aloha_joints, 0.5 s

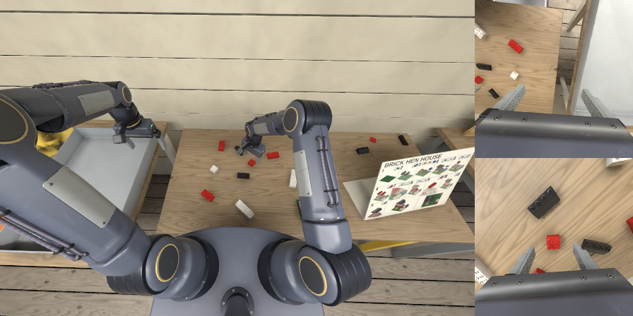R joints -15 71 -6 73 -20 43 67, 556 -61 65, 0 0 -100, 62 79 -1, 73. L joints 1 18 -14 98 -17 60 -6, 437 345 307, 0 0 -100, 0 100 0, 110. Torso joints 574. Base. Camera 45 3 835, 55 1 -84, 2 -100 0
[0.017, 0.316, -0.251, 1.711, -0.302, 1.053, -0.112, 1.00, -0.264, 1.234, -0.112, 1.274, -0.354, 0.749, 1.162, 0.67, 0.574, 0.000, 0.000, 0.000]

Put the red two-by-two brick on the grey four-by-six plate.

[0.017, 0.317, -0.251, 1.710, -0.302, 1.053, -0.112, 1.00, -0.258, 1.246, -0.113, 1.265, -0.353, 0.743, 1.160, 0.67, 0.574, 0.000, 0.000, 0.000]
